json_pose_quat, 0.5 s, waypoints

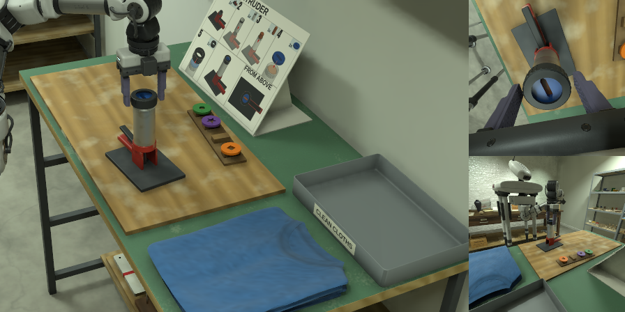R 624 40 205, 0 0 -100, 100 -6 0, 71. Base. Camera 16 -1395 1087, 43 72 -55, 88 -48 5
{"arm": {"position": [0.624, 0.040, 0.205], "rotation": [0.002, 0.727, 0.686, -0.001], "gripper": 0.071}, "base": [0.000, 0.000, 0.000]}

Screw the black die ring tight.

{"arm": {"position": [0.625, 0.040, 0.205], "rotation": [0.000, 0.275, 0.961, -0.001]}}
